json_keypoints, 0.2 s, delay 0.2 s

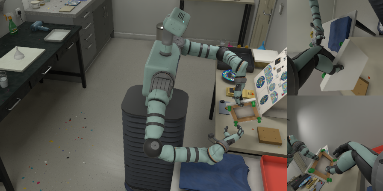R 414 -269 1033, 1 100 0, 97 -1 26, 42, tips 12 12 104, 17 66 105, 3 66 105. L 464 -89 1061, 46 4 -88, 35 91 22, 12, tips 18 -26 105, 14 -51 105, 4 -49 104. Base. Camera 192 -1427 2005, -16 80 -58, 98 20 0
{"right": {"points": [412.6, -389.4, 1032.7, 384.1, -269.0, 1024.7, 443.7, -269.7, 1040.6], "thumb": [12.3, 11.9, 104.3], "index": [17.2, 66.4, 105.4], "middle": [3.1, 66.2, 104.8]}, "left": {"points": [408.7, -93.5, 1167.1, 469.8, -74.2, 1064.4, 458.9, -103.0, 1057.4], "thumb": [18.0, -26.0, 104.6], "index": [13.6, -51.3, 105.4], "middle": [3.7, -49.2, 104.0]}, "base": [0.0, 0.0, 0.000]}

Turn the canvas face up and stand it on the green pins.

{"right": {"points": [412.6, -389.3, 1032.7, 384.1, -269.0, 1024.8, 443.9, -269.6, 1040.8], "thumb": [12.3, 12.3, 104.3], "index": [17.2, 66.5, 105.4], "middle": [3.1, 66.3, 104.8]}, "left": {"points": [387.4, -102.2, 1147.7, 465.4, -81.5, 1058.3, 456.6, -97.1, 1049.3], "thumb": [15.5, -51.9, 92.6], "index": [16.2, -31.5, 96.5], "middle": [4.1, -45.3, 101.8]}, "base": [0.1, 0.0, 0.000]}
